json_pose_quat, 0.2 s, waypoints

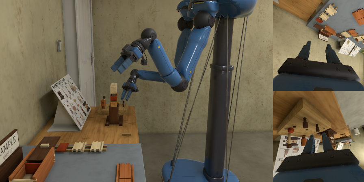R 518 -128 90, 36 64 -68, -87 50 0, 28. L 543 484 387, 66 39 -64, -50 87 1, 52. Base. Camera 499 1584 540, -4 -97 -23, -100 4 0
{"right": {"position": [0.518, -0.128, 0.090], "rotation": [0.345, -0.460, 0.793, 0.200], "gripper": 0.028}, "left": {"position": [0.543, 0.484, 0.387], "rotation": [0.409, -0.233, 0.875, 0.112], "gripper": 0.052}, "base": [0.000, 0.000, 0.000]}

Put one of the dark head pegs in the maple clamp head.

{"right": {"position": [0.527, -0.112, 0.065]}, "left": {"position": [0.542, 0.484, 0.387], "rotation": [0.409, -0.235, 0.875, 0.106]}, "base": [-0.001, 0.000, 0.000]}
